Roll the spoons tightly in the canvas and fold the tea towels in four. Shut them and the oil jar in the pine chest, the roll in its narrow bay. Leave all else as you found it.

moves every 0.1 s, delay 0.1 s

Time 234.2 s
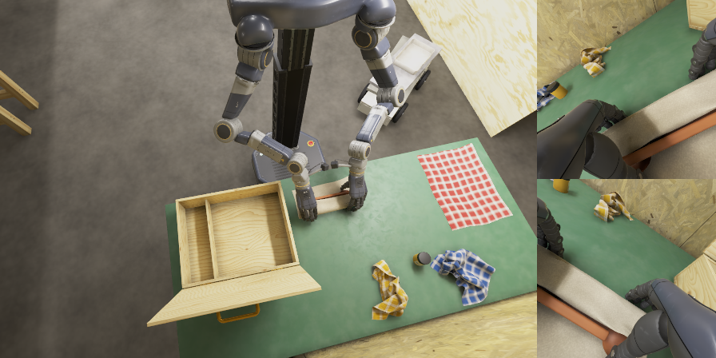C567 R547797340514599500524497403085t515500626i521599626m504601625r487599621l472598605e462741401 L586797350487599494476503597082t515498626i521403627m504399625r488401622l473402606e629746446

R500499499t500505501i500497501m500498500r500499500 L500499500t500495500i500504500m500502500r500502500
R500499499t500504500l500499500 L500499499t500499500i500501500r500502500
R500499499 L501499499t500496500i500502500m500502500l500501501
R500499499t500498499i500502499r500499500 L501500499t500500499i500501500r500502500l500502501
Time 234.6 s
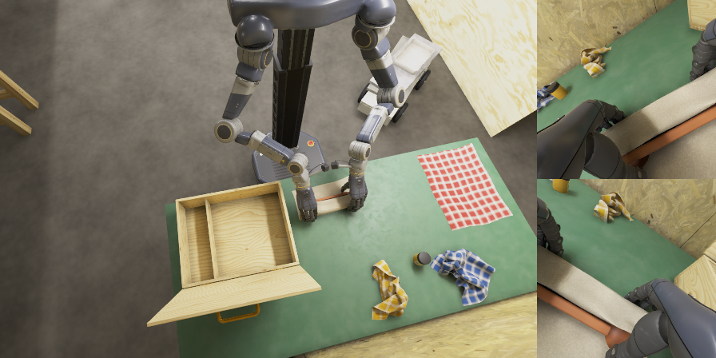C567 R547797339514599500524497403076t515506627i521596627m504599626r487598621l472598606e462741401 L586797349487599494476503597075t515494626i521406627m504401625r488405622l473403606e629746445

Rt500501500i500499500m500499500 Lt500497500i500502500m500502500
R500500500t500498500i500501500r500499500l500500501 L500499500t500500499r500502500
R500500499t500502500i500501500m500499500r500499500 L500499499t500496500i500503500m500503500r500502500l500502501
R501499499t500496498i500504498m500493500r500494500l501493503 L500499499t500500499i500501499m500502500r500502500
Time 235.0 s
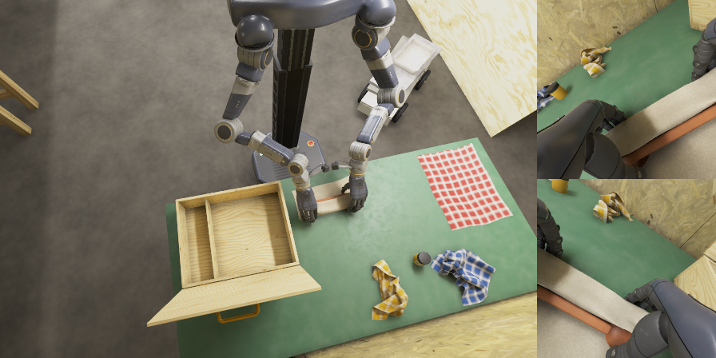C567 R547797339514599500524497403074t515506627i521593628m504599626r487597621l472598605e463740400 L586797349487599494476503597072t515492626i521408627m504403625r488406622l473405607e629746445

Rt500499498i500498498m500490500l501494503 L500499499t500495500i500504500m500503500r500503500l500502501
R500499500t500501498m500490500r500494500l500493503 L501499499t500498500i500502500m500503500r500504500l500503501
R500499499t500499499i500497498m500495500r500495500 Lt500494500i500505500m500505500r500504500l500504501
Rt500502500i500494499m500495500r500494500l500496501 L500499500t500498499i500502499m500503500r500503500l500503501
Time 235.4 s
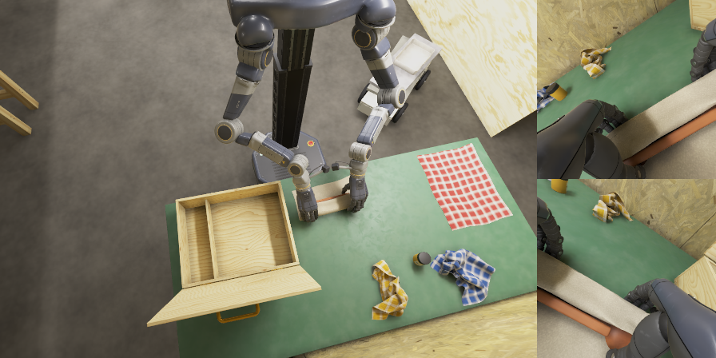C567 R547797338514599500524497403069t515505625i521591626m504589626r487591621l472590609e463740400 L587797348487599494476503597065t516489625i521412627m504407625r488410622l473409608e630745444

R500500500t500503500i500497500 L500500499t500495499i500504499m500503500r500503500l500502501
R500500499i500496500m500496500r500496500l500497500 Li500504499m500504500r500505500l500504500
Rt500499500i500496500 L500499499t500492499i500507500m500507500r500506500l500506500
R500499499i500497500 Lt500491499i500508500m500507500r500507500l500506500
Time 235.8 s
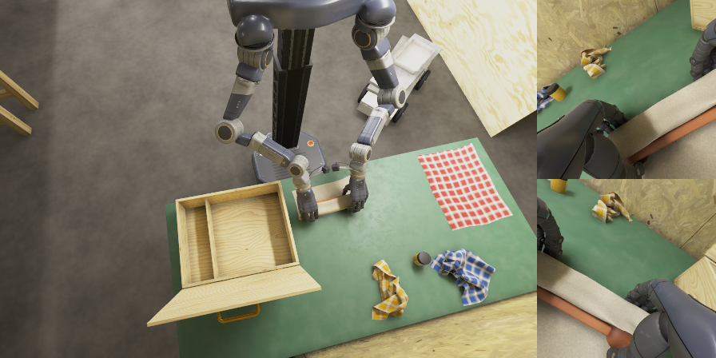C567 R548797337514599500524497403064t515507625i521588626m504585626r487585621l473587610e463740399 L587797347487599494476503597058t516485625i521416625m504410625r488414622l473412610e629745443

Rt500501500i500501500r500497500l500498500 Lt499507500i500499500m500504500r499500500l500499500
Rt500507500i500500499m500499500r500496500l500497500 L500500501t499511500r500498500
Rt500512500i500497500m500497500 Lt499513500i500496500
Rt500499500i500501500m500499500r500501500l500501500 Lt500504500
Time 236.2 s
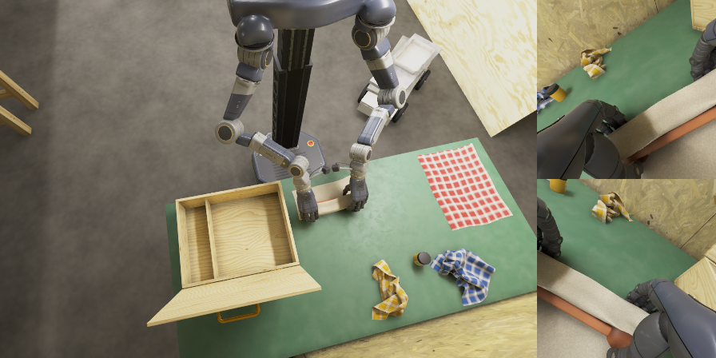C567 R548797337514599500524497403062t515507625i521586626m504584626r488582621l472584609e464740399 L587797347487599494476503597055t515487624i521418625m504417625r487417622l473415609e629745443

Rt500504499i500497500m500496499r500496500l500496500 Lt500499500
Rt500497500i500499500m500501500r500503500l500503500
Li500501500
Rt500498500
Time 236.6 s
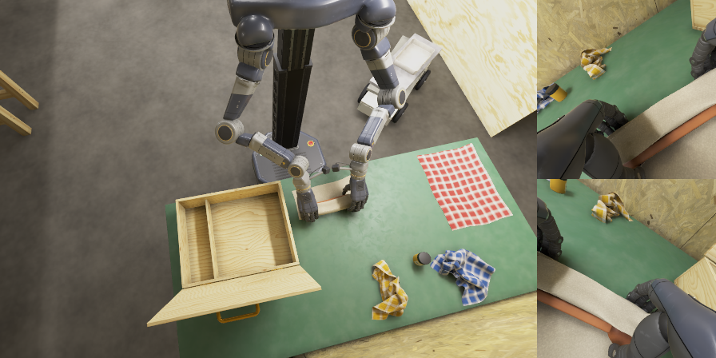C567 R548797337514599500524497403056t515511624i521583625m504581625r488582621l472584610e464740399 L587797347487599494476503597060t515491624i521416626m504417625r488416622l473414609e629745443

Rr500501500
Rt500502500i500499500m500499500r500499500l500498500 Lt500498500i500502500m500502500r500501500l500501500
Rt500504500i500498500r500493500l500493500 Lt500496500m500501500r500506500l500506500
R500499500t500502500m500498500r500498500l500498500 L500499500t500498500m500502500r500502500l500501500
Rt500503500r500495500l500496500 Lt500497500r500505500l500505500
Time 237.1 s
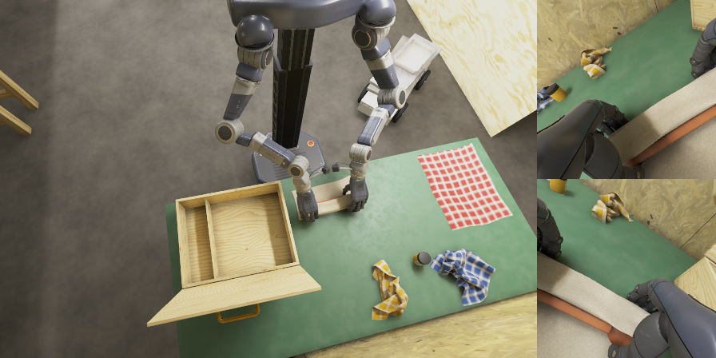C567 R548797337514599500524497403056t515511625i521582625m504582626r487582621l472583610e464740399 L587797347487599493476503597057t515489624i521417626m504418626r488418622l473416610e629745443

Rt500508499i500496499m500497499r500496500l500497500 L501499500t501492500i500504500m500503500
R500500500t500511499i500495500m500497499 Lt501489499i500506499m500503499r500504500
Rt501513498i500493499m500496499r500496500l500497500 L500500500t501488498i500507499m500504499r500503500l500503500
R500499500t500499500i500500501m500499500r500502500l500503500 L500500500t499503500i500501500m500501500r500498500l500498500
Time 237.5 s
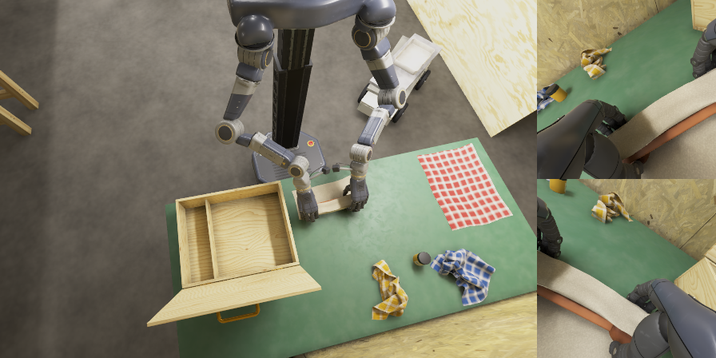C567 R548797336514599500524497403048t515516624i521579625m504579625r488578622l472579610e464740399 L587797346487599493476503597047t516482624i521420625m504420625r488423622l473421610e630745443

Rt500494501 Lt499507501
Rt499492501r500503500 Lt499509501
Rt500498501i500499500m500499501r500499500l501499500 L500499501t500502500i500501500m500501500r500501500l500500499
R500499501t500501500 Lt500499500i500501500r500501500l500501500
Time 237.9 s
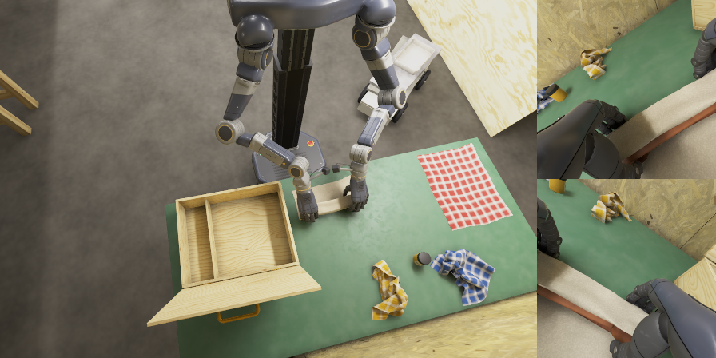C567 R548797336514599500524497403049t515515624i521579626m504578625r487579622l472581610e464740399 L587797346487599494476503597050t515486624i521422625m504421625r488421622l473419610e629745442

R501499500t500503500i500497499m500498500r500498500l500499500 L500499500t500497500i500503500m500502500r500502500l500501500
Rt500505499i500497499r500494500l500494500 Lt501496500i500502500m500501500r500505500l500505500
R500500500t500509499i500495499m500498499r500494500 L500499500t501491499i500504499m500502499r500505500l500506500
R500500500t501514498i500493499m500497499r500495500l500494500 L500499500r500505500
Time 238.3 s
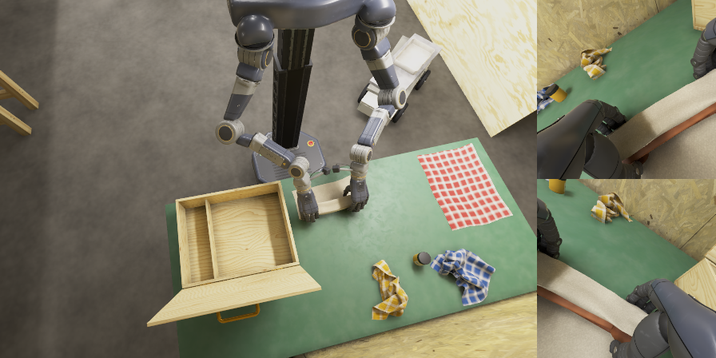C567 R548797336514599500524497403043t515518624i521575625m504576625r487575622l472577610e464739398 L587797346487599494476503597046t515483624i521424625m504423625r488425622l472423609e629744442

Rt500499500i500501500m500499500r500503500l500503500 Lt500500501i500501500m500501500r500498500l500498500
Rt500495501i500503501m500501501 Lt499503501i500499501
Rt499495501m500500501r500503500l500502499 Lt499503501i500500501m500501501r500498500l500498500
Ri500500501r500499500 Lt500500499i500501500
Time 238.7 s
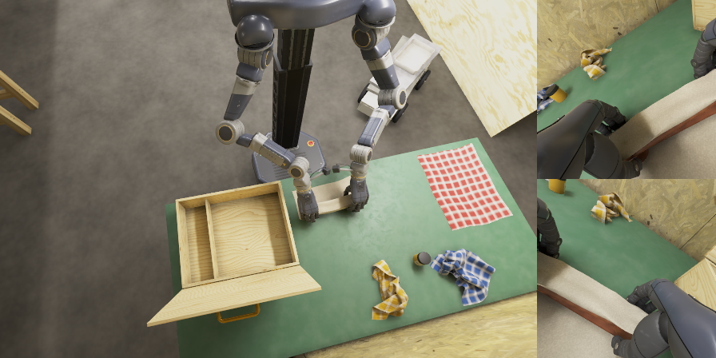C567 R548797336514599500524497403041t515519624i521575625m504576625r487576622l472578610e464739398 L587797345487599494476503597043t515482625i521424626m504424625r488425622l472423609e629744442

R500499500t500501500i500499500l500499500 L500499500
Lt500499500m500501500
Lt500499500
hold
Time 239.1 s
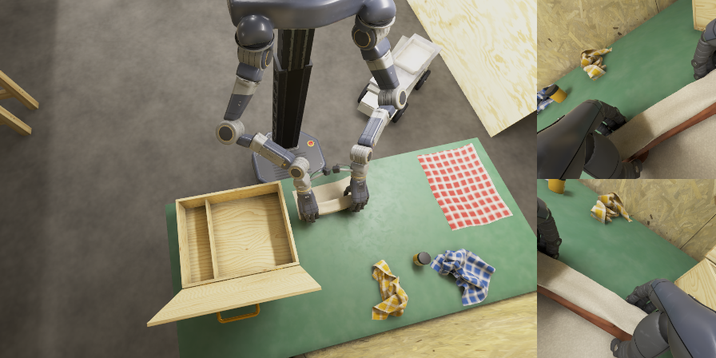C567 R548797335514599500524497403041t515518625i521575626m504575626r488575622l472577609e464739398 L587797345487599494476503597042t515481624i521425625m504425625r488425622l472423609e629744442

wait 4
Li500501500
hold
hold
Lt500499500
hold
hold
Rt500498500i500502500m500503500r500503500l500503500
hold
Rm500502500 Li500501500
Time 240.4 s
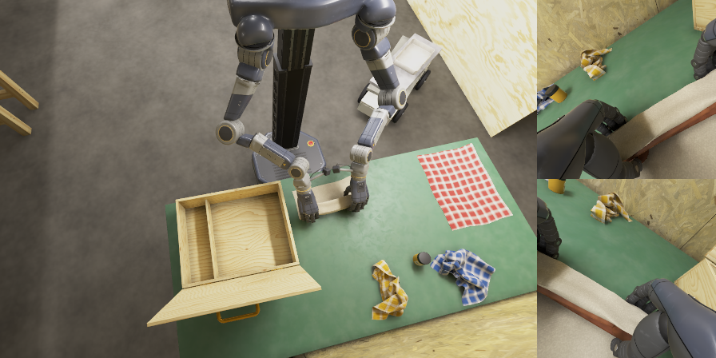C567 R548797335514599500524497403042t515518625i521575625m504575626r487575622l472577610e464739398 L587797345487599494476503597041t515481624i521425625m504426625r488425622l472423609e629744442

hold
R500499501t500497500i500503500m500503500r500503500l500503500
hold
hold
hold
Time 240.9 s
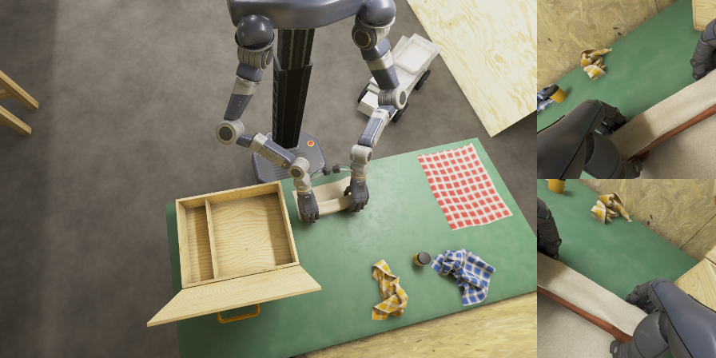C567 R548797335514599500524497403049t515515625i521579625m504579626r487580622l472582610e464739398 L587797345487599494476503597041t515481624i521426625m504426625r488425622l472423609e629744442

Rt500496500i500503500m500503500r500503500l500503500 L500500501
R500499500
Ri500503500e500496496
hold
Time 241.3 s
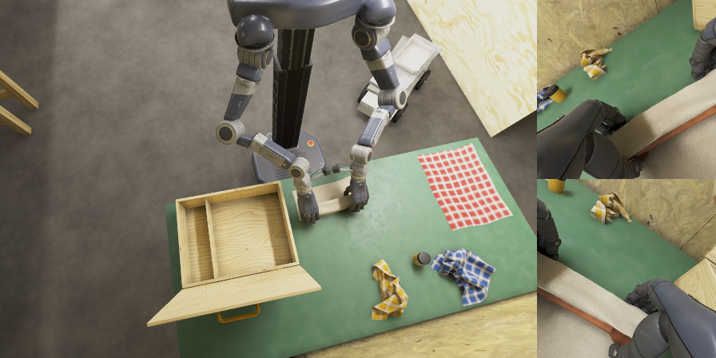C567 R548797335514599500524497403056t514511625i521582625m504582626r487583622l472585610e464739398 L587797345487599494476503597040t515481624i521426625m504426625r488425622l472423609e629744442

R500499501t501497500i500503500m500503500r500503500l500503500
Ri500503500 Lt500499501
hold
hold
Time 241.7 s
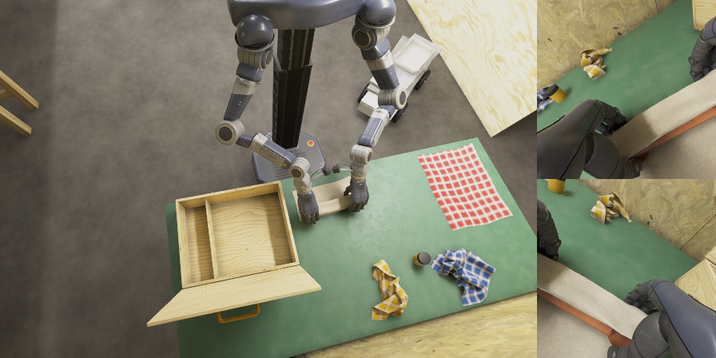C567 R548797335514599500524497403062t515508625i521585626m504585626r487585622l472588609e464738397 L587797345487599494476503597040t515481625i521426625m504426625r488425622l472423609e629744442

Rt500497500i500503500m500503500r500503500l501503499 Lt500499500
R500499500
Rr500503500 Lt500499499
hold
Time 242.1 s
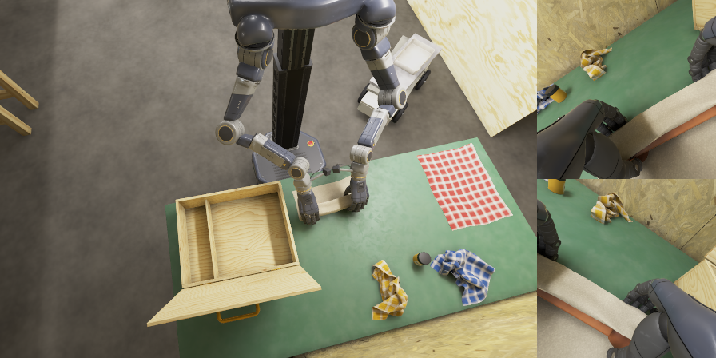C567 R548797335514599500524497403066t515506625i521588626m504588626r487588622l473591609e464738397 L587797345487599494476503597040t515481625i521426625m504426625r488425622l472423609e629744442

Rt500497500i500503500m500503500r500504500l500502499
Rr500503500
R500498501i500503500
hold
Rt500496500i500503500m500503500r500503500l500502499
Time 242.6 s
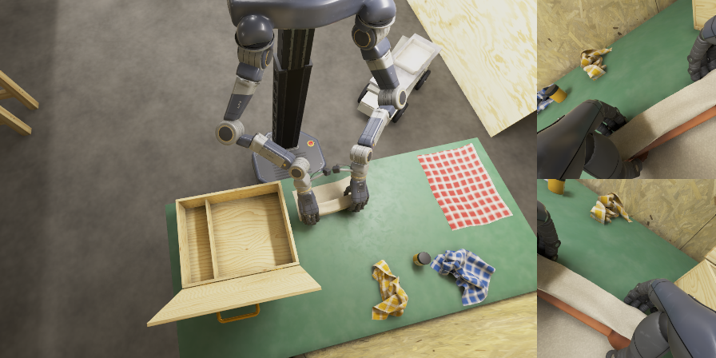C567 R548796335514599500524497403072t515503625i521591626m504591626r487592622l473593608e464738397 L587797345487599494476503597040t515481624i521426625m504426625r488425622l472423609e629744442

Ri500503500
Rm500503500l500502499
hold
Rt500497500i500503500m500503500r500503500l500503499
Rm500503500
R500499500
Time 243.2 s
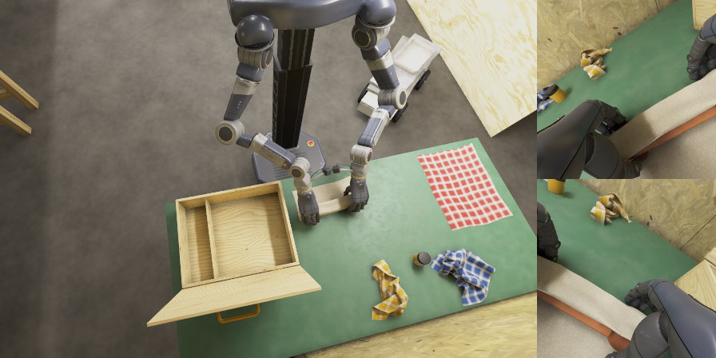C567 R548796335514599500524497403081t515499625i521595626m504594626r487595622l473596606e464738397 L587797345487599494476503597040t515481624i521426625m504426625r488425622l472423609e629744442

hold
hold
hold
R501498501501500500500
R502497501503500501500
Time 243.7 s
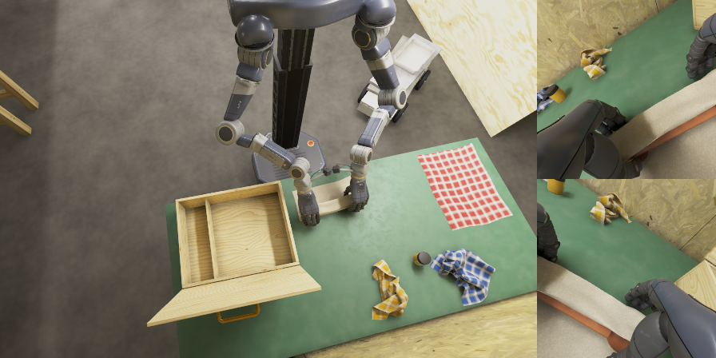C567 R548796335514599500524497403085t515496625i521597626m504597626r487597622l472598606e465738397 L587797345487599494476503597040t515481624i521426625m504426625r488425622l472423609e629744442

R504497501506500501500
R506496501508500501500
R506495500508500501500
R506495500508500501500
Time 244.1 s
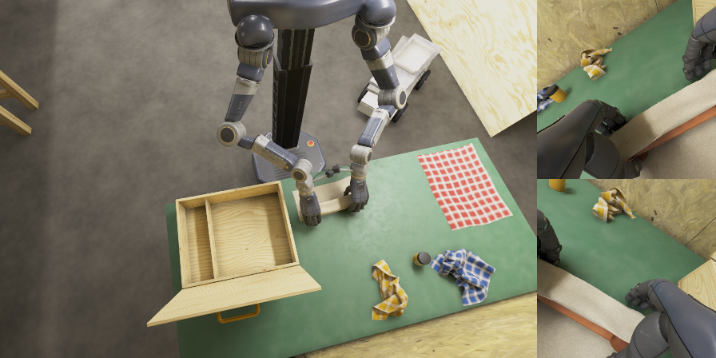C567 R550795335513599510524506403085t515496625i521597626m504597626r487597622l472598606e468735392 L587797345487599494476503597040t515481624i521426625m504426625r488425622l472423609e629744442

R506495501508500501500
R506495501508500501500
R506495500508500502500 Lt499500500i501501499
R507495500508500501500
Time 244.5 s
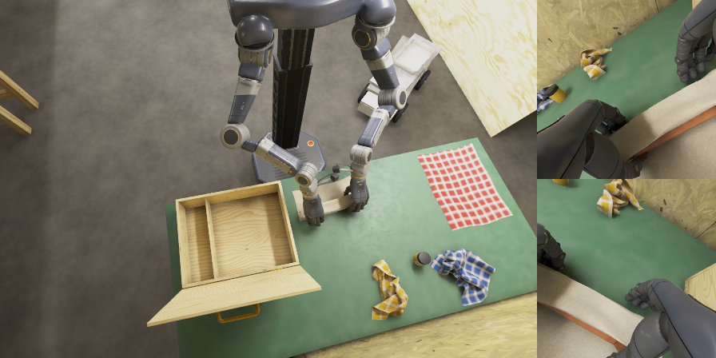C567 R553793335511597520523517404085t515496625i521597626m504597626r487597622l472598606e471732388 L587797345487599494476503597040t515481624i521426625m504426625r488425622l472423609e629744442

R507495500508500501500
R507496501508500501500
R508496501508501501500 Lt500500499
R509496501508501501500 Li499500501
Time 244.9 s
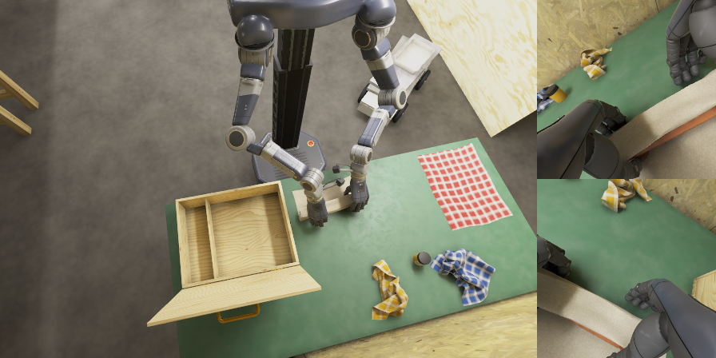C567 R556791335509594534523531408085t515496625i521597626m504597626r487597622l472598606e478728383 L587797345487599494476503597040t515481624i522426625m504426625r488425622l472423609e629744442

R510497501508500501500e518490490 Lt501500500
R511497501508500500500e519490491
R512497501508501500500 Lt500500501
R512497501507501501500
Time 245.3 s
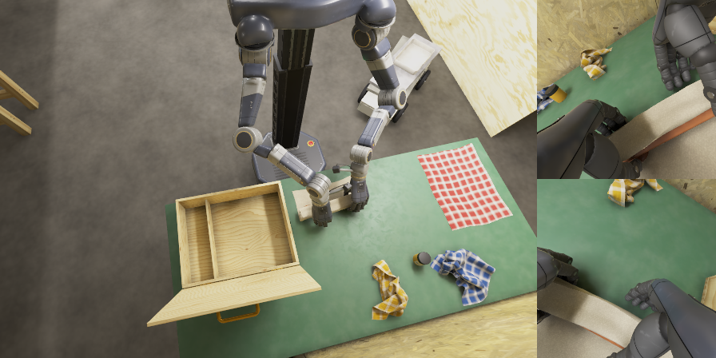C567 R561790336509589545522543412085t515496625i521597626m504597626r487597622l472598606e486724380 L587797345487599494476503597041t515481624i521426626m504426625r488425622l472423609e629744442

R509498502506500501500
R506498501504500500500
R503499501
Lt500499500
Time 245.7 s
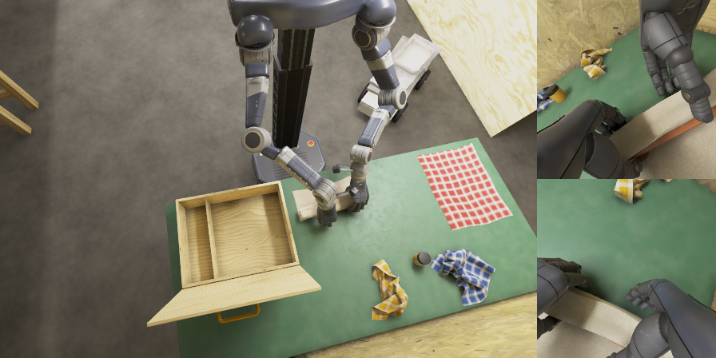C567 R564789336508585552521549416085t515496625i521597626m504597626r487597622l472598606e491723379 L587797345487599494476503597041t515481625i521426626m504426625r488425622l472423609e629744442

R499499501
hold
L500499501
R499499502 Lt500499499i500500499
R499499503
R498500505501500500500
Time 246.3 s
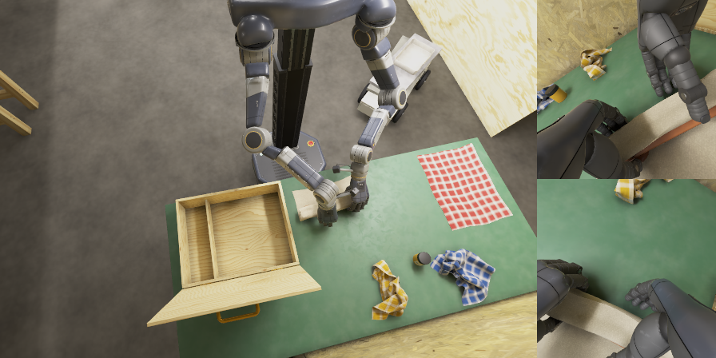C567 R565789336508585552521550416085t515496625i521597626m504597626r487597622l472598606e491723379 L587797345487599494476503597040t515481624i521426625m504426625r488425622l472423609e629744442

R498500506
R498499506
R498499506 Lt500500501i500500501
R498500505
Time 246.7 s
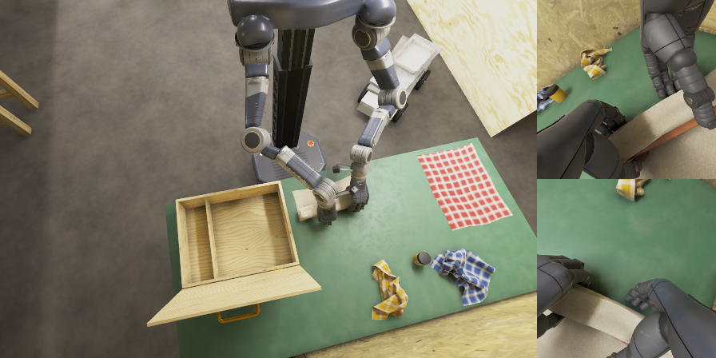C567 R564789338508584553521550416085t515496625i521597626m504597626r487597622l472598606e490723379 L587797345487599494476503597040t515480624i521425625m504426625r488425622l472423609e629744442

R499500505
R498499505 Li500501500
R498499506
R498500506
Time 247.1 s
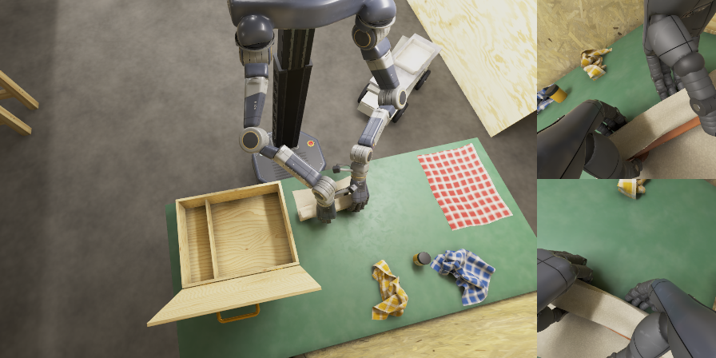C567 R564789340509584553521550416085t515496625i521597626m504597626r487597622l472598606e488724380 L587797345487599494476503597041t515481625i521425626m504426625r488425622l472423609e629744442

R498500506
R499499506500501500500 Lt500500499
R499498505
R499497504
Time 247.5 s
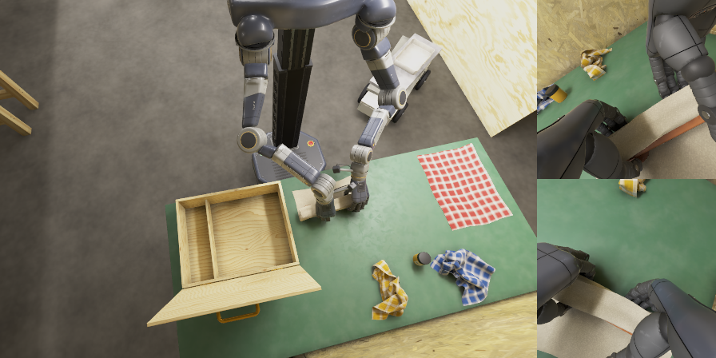C567 R563789342509585553520550416085t515496625i521597626m504597626r487597622l472598606e486725381 L587797345487599494476503597041t515481624i521425626m504426625r488425622l472423609e629744442

R499496503
R499495502
R499494502
R499494503 Lt500500501
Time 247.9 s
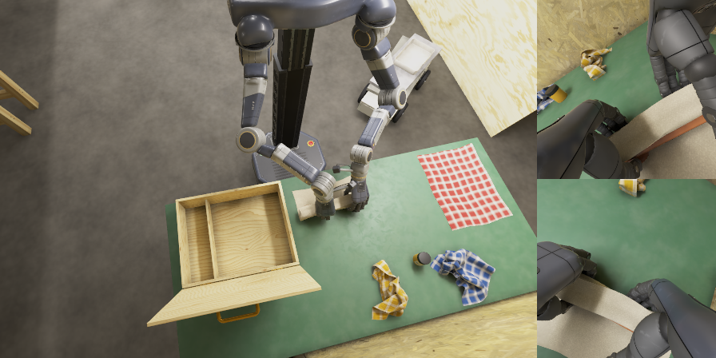C567 R563788343509585553520550416085t515496625i521597626m504597626r487597622l472598606e486725381 L587797345487599494476503597041t515481624i521425626m504426625r488425622l472423609e629744442

R499495503
R499495502
R499495502
R500496502
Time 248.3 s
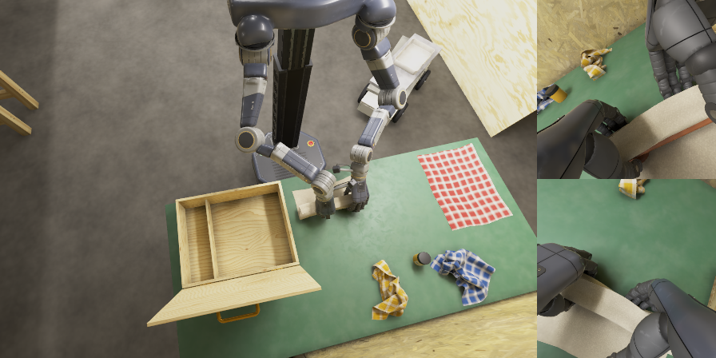C567 R563786344509585553520550416085t515496625i521597626m504597626r487597622l472598606e485725380 L587797345487599494476503597041t515481625i521426626m504426625r488425622l472423609e629744442

R500497502
hold
Lt500499499
hold
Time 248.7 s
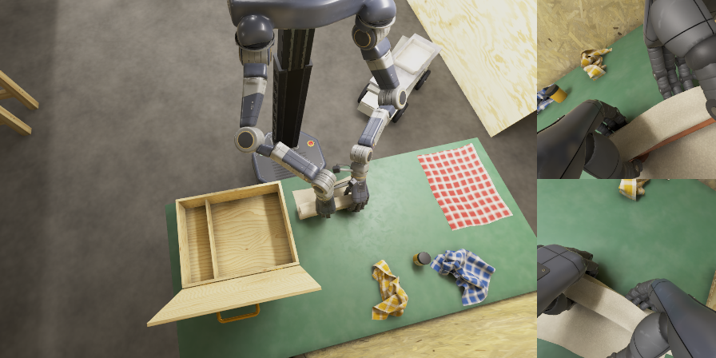C567 R563785344509585553520550416085t515496625i521597626m504597626r487597622l472598606e484725380 L587797345487599494476503597041t515481625i521426626m504426625r488425622l472423609e629744442

hold
hold
hold
R499499502e500496497
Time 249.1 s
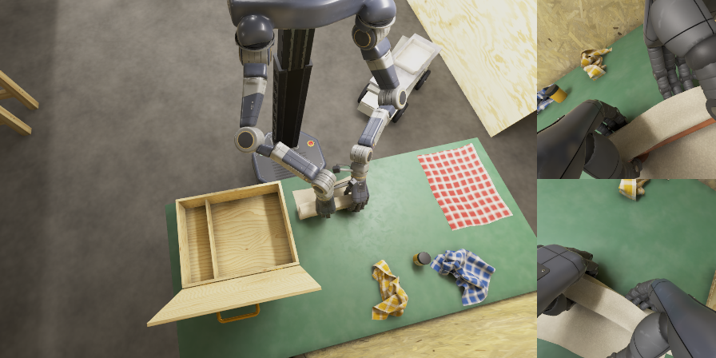C567 R563785344509585553520550416085t515496625i521597626m504597626r487597622l472598606e485725380 L587797345487599494476503597040t515481624i521426626m504426625r488425622l472423609e629744442

R499498503e499497498
R499496504
R499496506500499500500
R499497506
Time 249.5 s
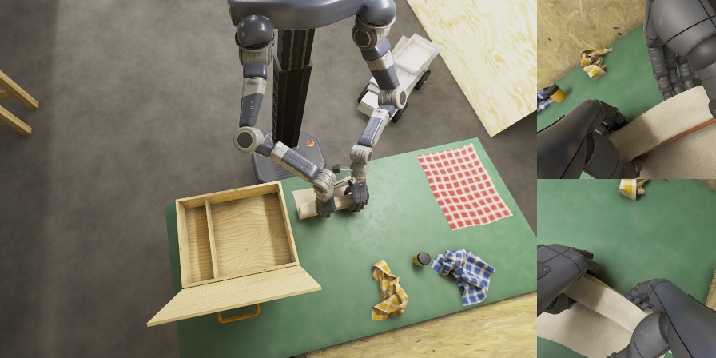C567 R563784345509585553520550416085t515496625i521597626m504597626r487597622l472598606e483724380 L587797345487599494476503597040t515481624i521426626m504426625r488425622l472423609e629744442

R499497505499500500500
R499497506
R498498506498500500500
R498498506
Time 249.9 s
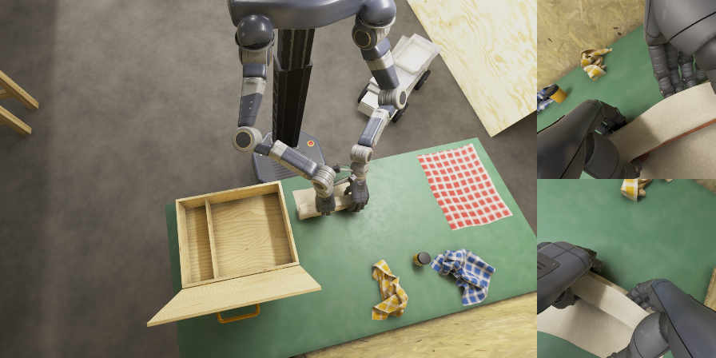C567 R562783347509585552521549415085t515496625i521597626m504597626r487597622l472598606e482725381 L587797345487599494476503597040t515481624i521426626m504426625r488425622l472423609e629744442

R498498506498500499500
R498498506498500499500
R498498507
R498499507498500500500
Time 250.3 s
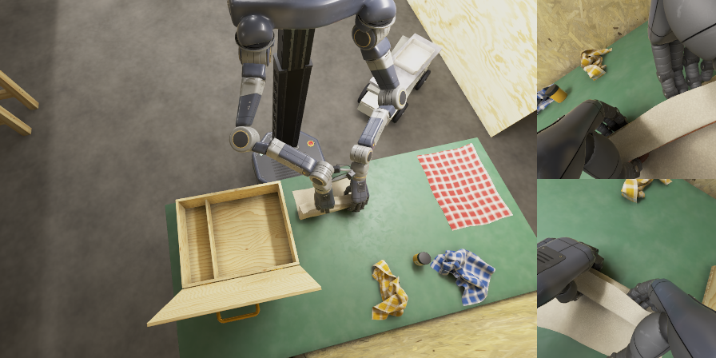C567 R562783349509587549521547414085t515496625i521597626m504597626r487597622l472598606e480726382 L587797345487599494476503597040t515481624i521426626m504426625r488425622l472423609e629744442

R499500506
R499500505498500499500
R499499504
hold
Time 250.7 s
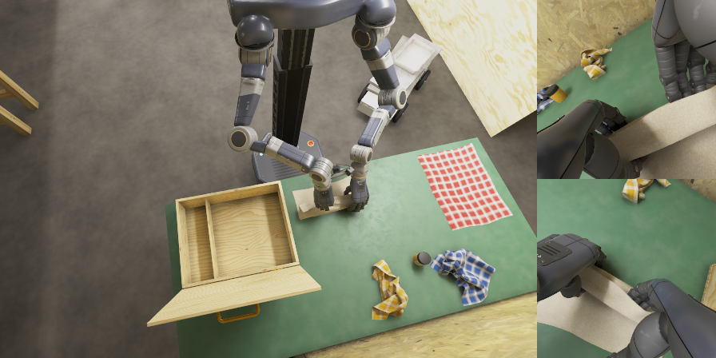C567 R561783351510588547521544413085t515496625i521597626m504597626r487597622l472598606e477727383 L587797345487599494476503597040t515481624i521426626m504426625r488425622l472423609e629744442

hold
hold
hold
hold
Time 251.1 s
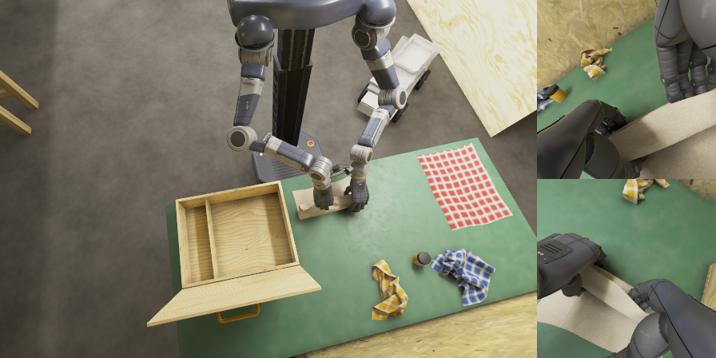C567 R561783351510588547521544413085t515496625i521597626m504597626r487597622l472598606e477727383 L587797345487599494476503597040t515481624i521426626m504426625r488425622l472423609e629744442

hold
hold
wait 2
R499500502499500500500
R499500504498500500500
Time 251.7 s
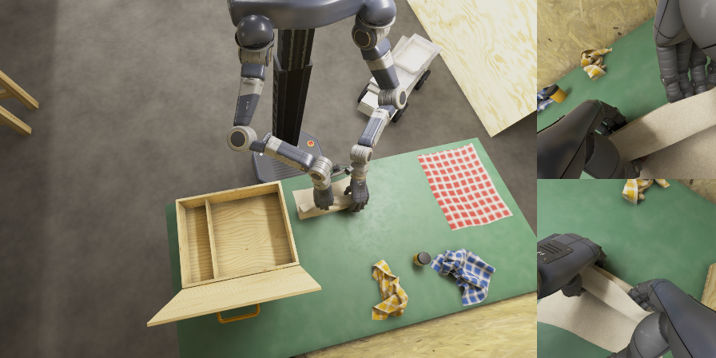C567 R561782351510588547521544413085t515496625i521597626m504597626r487597622l472598606e477728383 L587797345487599494476503597040t515481624i521426626m504426625r488425622l472423609e629744442

R498500506498500500500
R498500507497499499500
R498501507497500499500
R498501507497500499500
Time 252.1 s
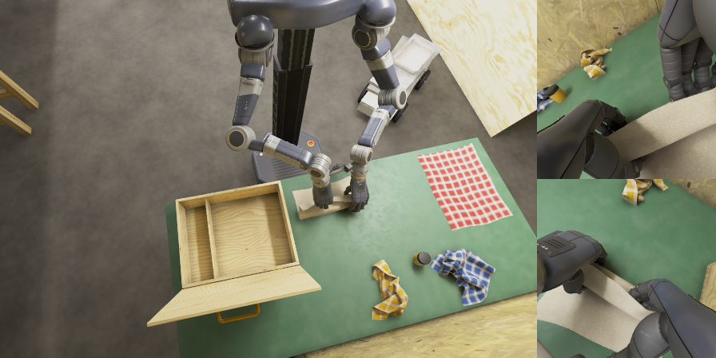C567 R560783353510589544522541411085t515496625i521597626m504597626r487597622l472598606e476729384 L587797345487599494476503597040t515481624i521426626m504426625r488425622l472423609e629744442

R497501506496500499500e494501502
R497501506496500500500
R497501506497500500500
R498502507497500499500
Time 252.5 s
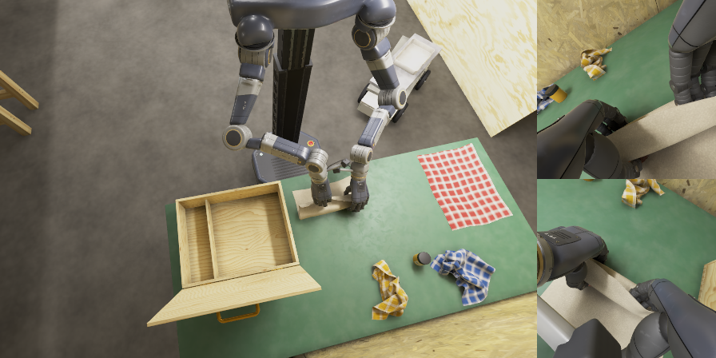C567 R559784355511592538522535409085t515496625i521597626m504597626r487597622l472598606e472730386 L587797345487599494476503597040t515481624i521426626m504426625r488425622l472423609e629744442

R498502506496500499500
R498502506496500499500
R498502506496500499500
R498502507496500499500
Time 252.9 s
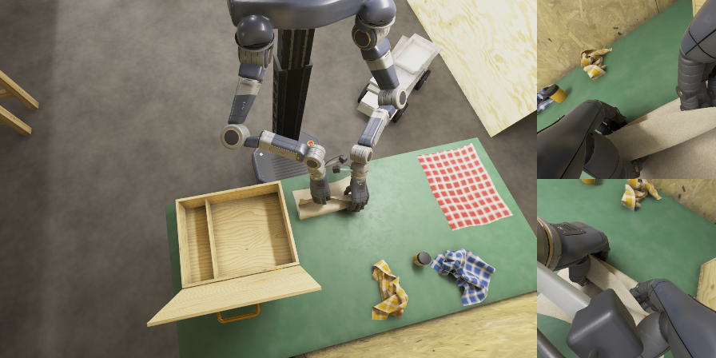C567 R559785357513593534523531408085t515496625i521597626m504597626r487597622l472598606e470732388 L587797345487599494476503597040t515481624i521426626m504426625r488425622l472423609e629744442

R498502507496500499500
R498502506496500499500
R498503506496499499500
R498503505496500499500
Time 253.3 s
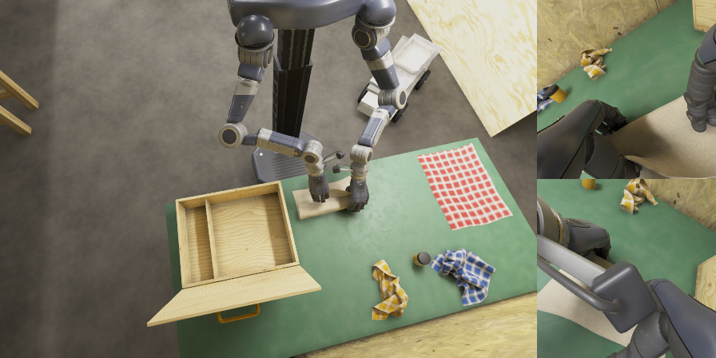C567 R558786359514595527523524406085t515496625i521597626m504597626r487597622l472598606e467735392 L587797345487599494476503597040t515481624i521426626m504426625r488425622l472423609e629744442

R497503505496500499500
R498503506497500499500
R498503506497500499500
R498503505496500499500
